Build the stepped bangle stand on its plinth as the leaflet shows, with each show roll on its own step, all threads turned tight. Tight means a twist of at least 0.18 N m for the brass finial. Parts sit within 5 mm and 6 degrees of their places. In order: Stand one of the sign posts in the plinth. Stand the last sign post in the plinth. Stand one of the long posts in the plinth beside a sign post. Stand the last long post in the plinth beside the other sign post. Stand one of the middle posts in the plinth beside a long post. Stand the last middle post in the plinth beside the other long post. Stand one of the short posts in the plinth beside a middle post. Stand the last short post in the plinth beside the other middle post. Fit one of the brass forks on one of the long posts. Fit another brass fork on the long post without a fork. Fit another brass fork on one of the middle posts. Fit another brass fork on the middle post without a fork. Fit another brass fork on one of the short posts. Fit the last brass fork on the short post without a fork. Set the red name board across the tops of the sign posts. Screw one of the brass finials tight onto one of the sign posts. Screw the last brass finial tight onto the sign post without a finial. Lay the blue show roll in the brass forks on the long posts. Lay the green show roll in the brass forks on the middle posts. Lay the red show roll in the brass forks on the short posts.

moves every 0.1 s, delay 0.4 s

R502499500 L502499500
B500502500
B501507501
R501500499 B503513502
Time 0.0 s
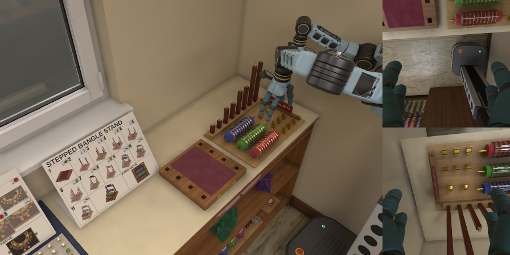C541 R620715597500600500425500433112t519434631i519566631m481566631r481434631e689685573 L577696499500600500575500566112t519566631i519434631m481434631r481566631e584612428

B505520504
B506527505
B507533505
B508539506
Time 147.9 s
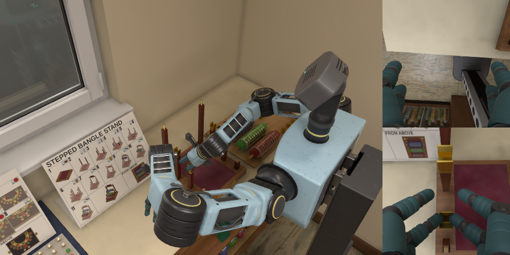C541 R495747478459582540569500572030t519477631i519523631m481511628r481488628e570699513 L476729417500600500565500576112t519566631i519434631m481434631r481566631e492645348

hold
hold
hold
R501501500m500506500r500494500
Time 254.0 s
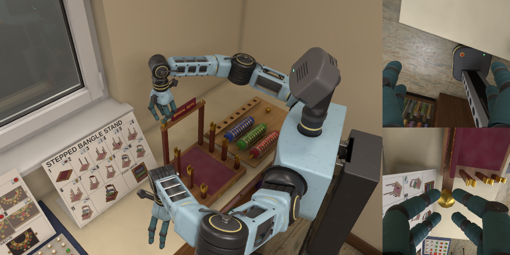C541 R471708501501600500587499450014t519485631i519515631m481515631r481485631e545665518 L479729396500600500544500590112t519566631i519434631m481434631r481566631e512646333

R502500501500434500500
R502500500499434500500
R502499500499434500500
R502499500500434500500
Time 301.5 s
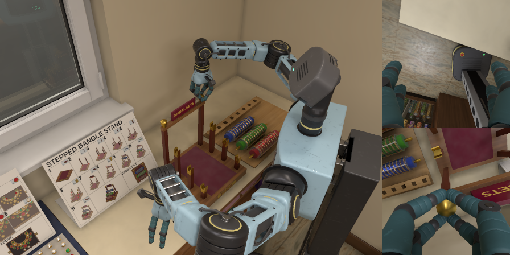C541 R509713541500600500413500451000t519494630i519507630m481507630r481494631e585669550 L479729397500600500544500590112t519566631i519434631m481434631r481566631e512646333

Rt500496500i500502499m500502499r500498499
Rt500491501i500507500m500507500r500491500
Rt499491501i500508500m500508500r500490500
Rt499493501i500508501m500508501r500490501
R501499499t500498501i500506501m500506501r500496501
Ri500505501m500504501r500499500
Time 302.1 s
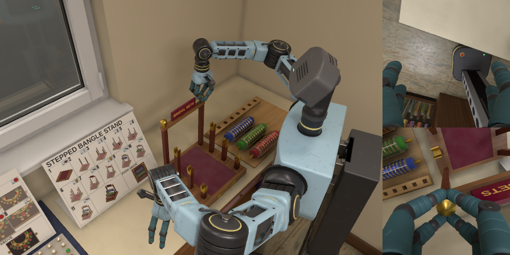C541 R509713541500600500412500452000t519493630i519507631m481507630r481494631e584669550 L479729397500600500544500590112t519566631i519434631m481434631r481566631e512646333

R501498499t500501500i500502500m500502500r500501500
R501490499i500499500m500499500
R501482499500496500500m500498500
R501483499500478500500i500498500
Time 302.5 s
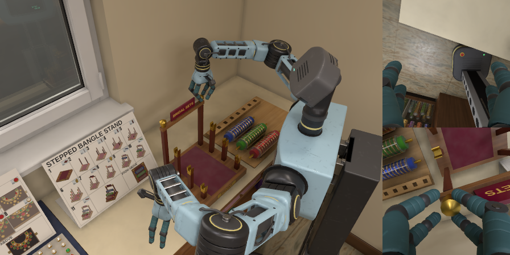C541 R509712541500600500412500452015t518484631i519516631m481516631r481484631e584668550 L479729397500600500544500590112t519566631i519434631m481434631r481566631e512646334

R501490499500458500500
R501496500500443500500i500499500m500499500
R501499500500437500500
R502500500500435500500
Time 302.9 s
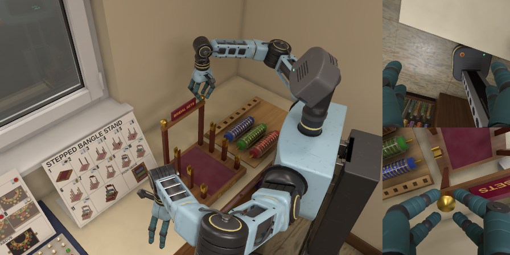C541 R509710541500600500412500452015t518485631i519517631m481517631r481485631e584668550 L479729397500600500544500590112t519566631i519434631m481434631r481566631e512646334

R502500499500434500500
R502499499500433500500e498498499
R501499499500433500500
R501499500501434500500
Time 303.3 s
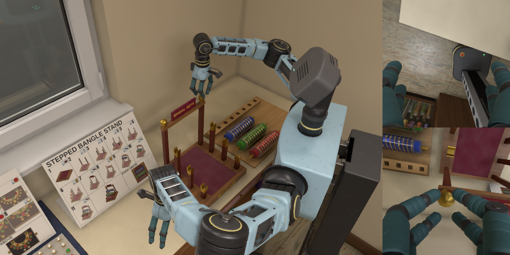C541 R509707541500600500452500413014t518485631i519515631m481515631r481485631e584668550 L479729397500600500544500590112t519566631i519434631m481434631r481566631e512646334

R501499500501434500500
R501500500500434500500
R501500499500434500500
R501500499500434500500
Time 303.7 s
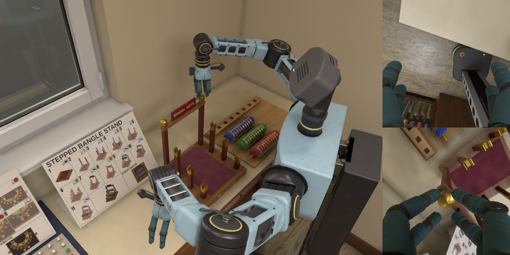C541 R509707541500600500527500404014t518485631i519515631m481515631r481485631e584668550 L479729397500600500544500590112t519566631i519434631m481434631r481566631e512646333

R502500500500434500500
R502499500500434500500
R501499500500434500500e500500500
R501499500500434500500
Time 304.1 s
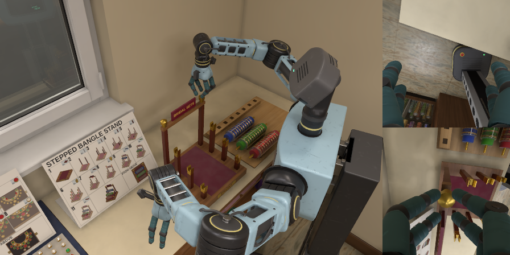C541 R509707541500600500586500449014t518485631i519515631m481515631r481485631e583669550 L479729397500600500544500590112t519566631i519434631m481434631r481566631e512646333

R501500499500434500500
R501500499500434500500
R501500499500433500500
R501499500500433500500
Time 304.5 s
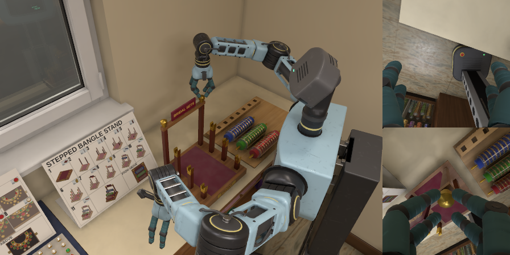C541 R509707541500600500597500524014t518485631i519515631m481515631r481485631e583670550 L479729397500600500544500590112t519566631i519434631m481434631r481566631e512646333

R502499500500434500500
R502499500500434500500e501500500
R502500500500434500500
R501499500500434500500
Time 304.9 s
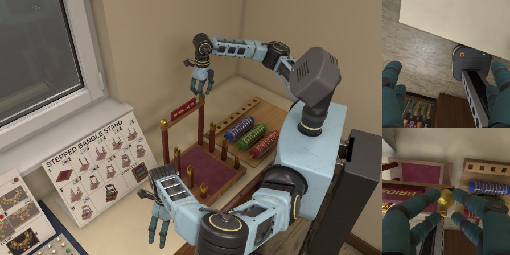C541 R509707541500600500553500585014t518485631i519515631m481515631r481485631e583670550 L479729397500600500544500590112t519566631i519434631m481434631r481566631e512646334

R501499500500434500500
R501499499500434500500
R501501499500437500500
R501510500500455499500
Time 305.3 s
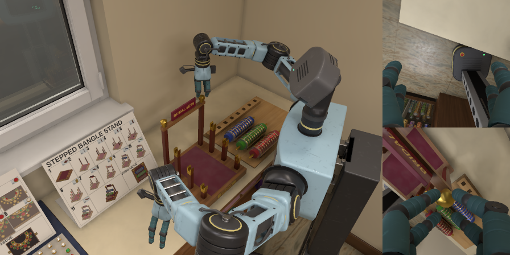C541 R509707541500600501479499598014t518485631i519515631m481515631r481485631e583670550 L479729397500600500544500590112t519566631i519434631m481434631r481566631e512646333

R502518500
R502516500500491500500
hold
hold
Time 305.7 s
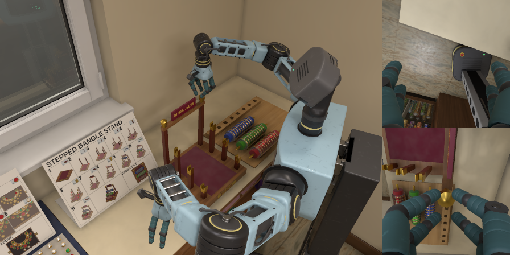C541 R509707541500600501417499556014t518485631i519515631m481515631r481485631e583671550 L479729397500600500544500590112t519566631i519434631m481434631r481566631e512646333

hold
hold
Rt500505500i500495500m500495500r500505500
hold
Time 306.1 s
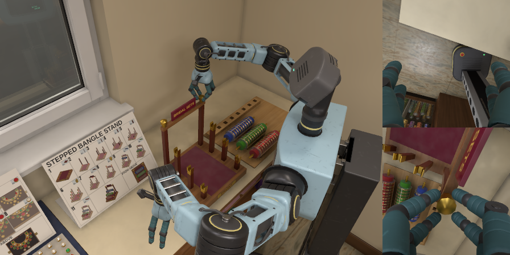C541 R509712541500600501407500537014t518485631i519515631m481515631r481485631e584673550 L479729397500600500544500590112t519566631i519434631m481434631r481566631e512646333

Rt500505500i500495500m500495500r500505500
Rt500505500i500495500m500495500r500505500
Rt500501500i500500499m500495500r500505500
R501500500m500499500r500505500
Rt500504498i500495498m500496498r500503498
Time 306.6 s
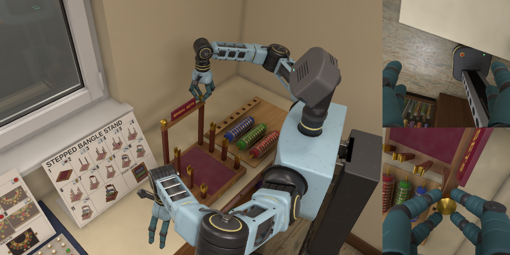C541 R509712541500600500407500537008t518489631i519512631m481512631r481488631e584673550 L479729397500600500544500590112t519566631i519434631m481434631r481566631e512646333

Rt500507497i500489496m500492496r500506496
Rt500508497i500488496m500490495r500507496
Rr500508496
R502499499500512500500e498495499
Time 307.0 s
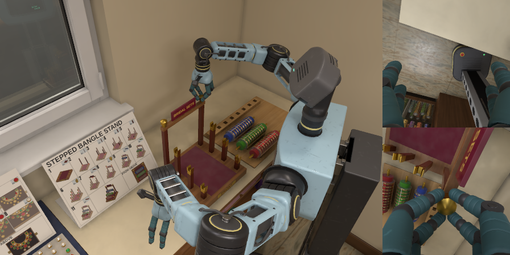C541 R509712541500600501407500537005t519490632i519512631m481509632r481492632e584673550 L479729397500600500544500590112t519566631i519434631m481434631r481566631e512646333

R502499499500532500500
R501499500500551500500
R501499500500561500500t500506498i500491496m500491496r500509496
R501499500500565501500t500506497i500489495m500489495r500510495
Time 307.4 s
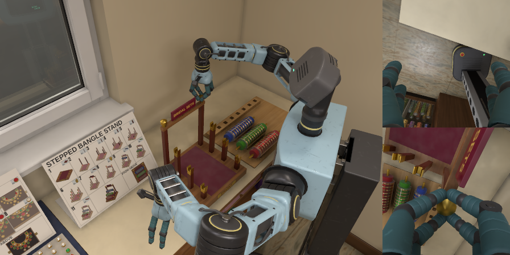C541 R509712541500600500407500537000t519494630i519508630m481507630r481493630e584673550 L479729397500600500544500590112t519566631i519434631m481434631r481566631e512646333

R501499499500566501500t499507497m500488495r500511495
R502499499500567501500i500489495
R502499499500567500500
R501499500500566500500
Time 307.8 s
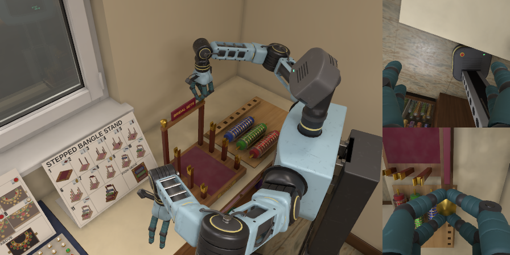C541 R509712541500600500434500575000t519494630i519507630m481507630r481494630e584672550 L479729397500600500544500590112t519566631i519434631m481434631r481566631e512646333

R501499500500566500500e498495499
R501499500500566500500
R502499500501566500500
R502499499501566500500
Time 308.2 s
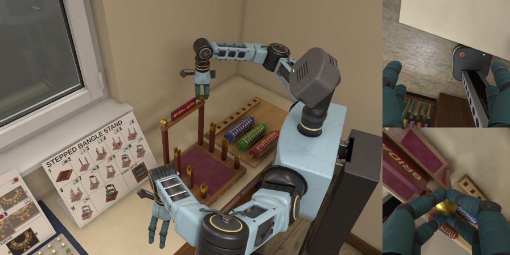C541 R509712541500600500505500600000t519494630i519507630m481506630r481494630e584672550 L479729397500600500544500590112t519566631i519434631m481434631r481566631e512646333

R502499499501566501500
R501499500500567501500
R501499500500567501500
R501499500500567500500
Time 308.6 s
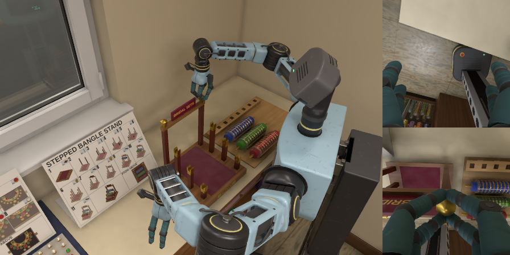C541 R509712541500600500573500568000t519494630i519507630m481506630r481494630e584671550 L479729397500600500544500590112t519566631i519434631m481434631r481566631e512646333

R501499500500566500500
R502499500500566500500e498495499
R502499500500566500500
R502499500500566500500
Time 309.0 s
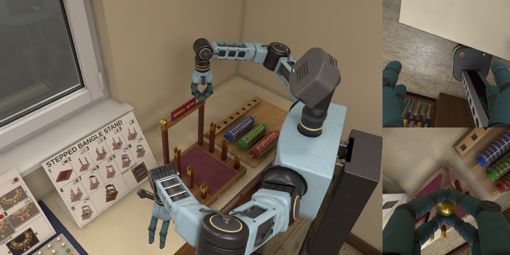C541 R509712541500600500600500497000t519494630i519507630m481506630r481494630e584671550 L479729397500600500544500590112t519566631i519434631m481434631r481566631e512646333

R502499500500566500500
R501499500500566500500
R501499500500567500500
R502499500500567501500
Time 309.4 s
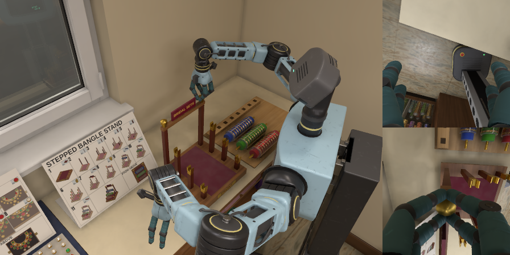C541 R509713541500600500570500428000t519494630i519507630m481506630r481494630e584670550 L479729397500600500544500590112t519566631i519434631m481434631r481566631e512646333

R502499500500567501500
R502499499500566500500
R502499500500566500500
R501499500500554500500
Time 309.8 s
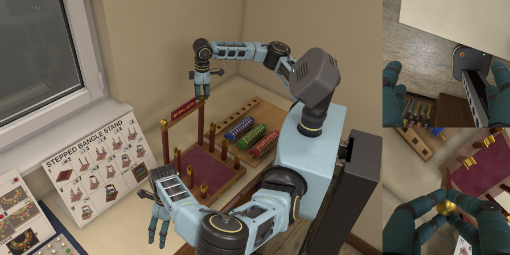C541 R509713541500600500500500400000t519494630i519507630m481506630r481494630e584670550 L479729397500600500544500590112t519566631i519434631m481434631r481566631e512646333

R501499500500534500500e498496499
hold
Rt500506497i500491496m500490495r500509496
Rt500505498i500492497m500492496r500507497
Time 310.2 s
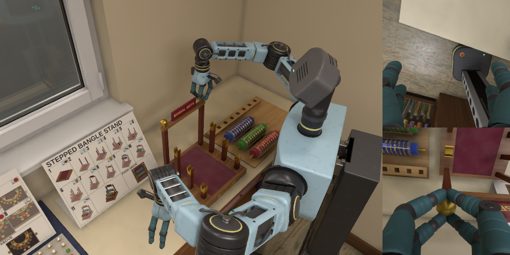C541 R509713541500600500430500428000t519494630i519507630m481506631r481494630e584670550 L479729397500600500544500590112t519566631i519434631m481434631r481566631e512646333

hold
Rt499504498i500492497m500493497
Rt499501499i500496498m500496498r500504498
Rt499495500i500503500m500503500r500497500
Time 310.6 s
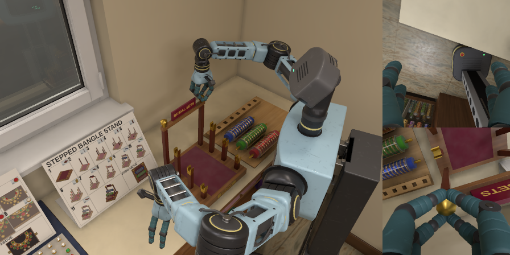C541 R509713541500600500412500452000t519494630i519507630m481506631r481494630e584669550 L479729397500600500544500590112t519566631i519434631m481434631r481566631e512646333

Rt499492501i500507501m500508501r500492501
Rt500491501i500508501m500509501r500492501
Rt500493501i500508501m500508501r500492501
Rt500497500m500504500r500496500
Rt500500499i500501500m500501500r500499500
R501498499t500501500
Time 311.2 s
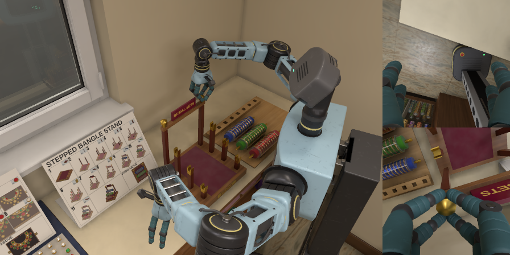C541 R509713541500600500412500452003t519490630i519509630m481509631r481491630e584669550 L479729397500600500544500590112t519566631i519434631m481434631r481566631e512646333

R501490499m500499500
R502482499500497500500
R502483500500479500500
R501489499500458500500
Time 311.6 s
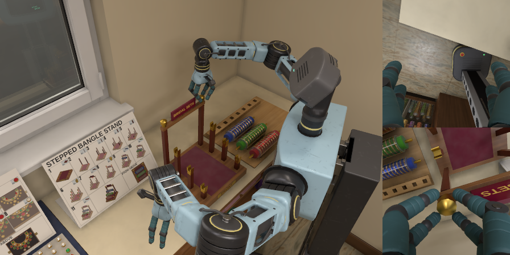C541 R509712541500600500412500452016t519484631i519516631m481516631r481484631e584669550 L479729397500600500544500590112t519566631i519434631m481434631r481566631e512646333

R501496499500443500500
R501499500500436500500
R501499500500435500500
R501500500500434500500
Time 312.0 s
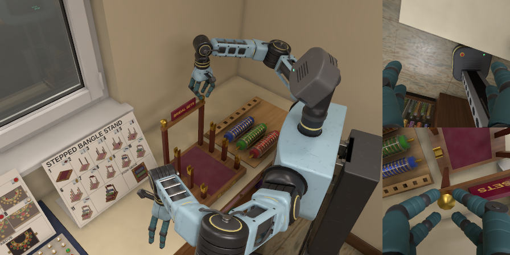C541 R509708541500600500416500447015t519485631i519515631m481515631r481485631e584668550 L479729397500600500544500590112t519566631i519434631m481434631r481566631e512646333

R501500499500434500500
R501500499500434500500e500500500
R501499500500434500500
R502499500500434500500
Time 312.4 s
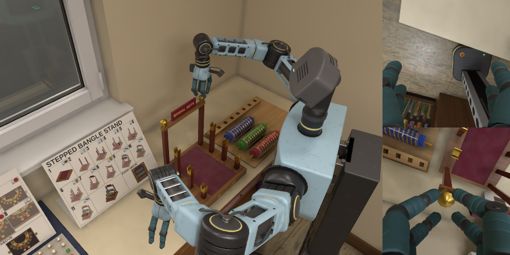C541 R509707541500600500469500405014t519485631i519515631m481515631r481485631e584669550 L479729397500600500544500590112t519566631i519434631m481434631r481566631e512646333

R502499500501434500500
R502500499501434500500
R501500499500434500500
R501500499500433500500
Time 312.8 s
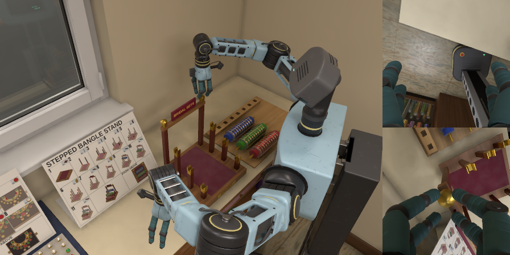C541 R509707541500600500544500410014t519485631i519515631m481515631r481485631e583669550 L479729397500600500544500590112t519566631i519434631m481434631r481566631e512645334

R501499500500433500500
R501499500500434500500e498497499
R501499500500434500500
R501499500500434500500
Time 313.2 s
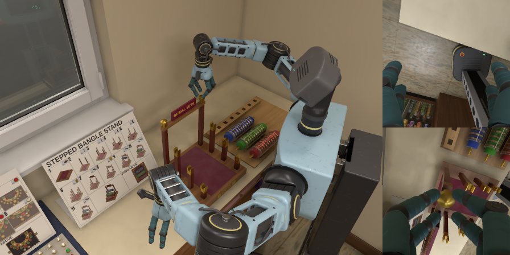C541 R509707541500600501594500466014t519485631i519515631m481515631r481485631e583670550 L479729397500600500544500590112t519566631i519434631m481434631r481566631e512645334

R502499499500434500500
R502500499500434500500
R501500500500434500500
R501500500500434500500
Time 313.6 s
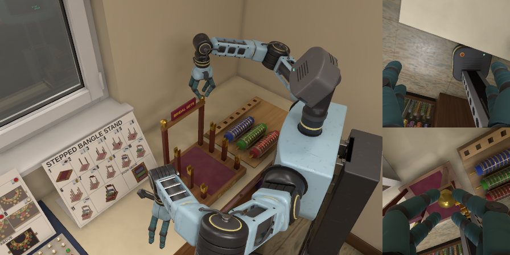C541 R509707541500600501591499542014t519485631i519515631m481515631r481485631e583670550 L479729397500600500544500590112t519566631i519434631m481434631r481566631e512646333

R501499500500434500500
R501499500500434500500
R502500500500434500500
R502500499500434499500e498498499
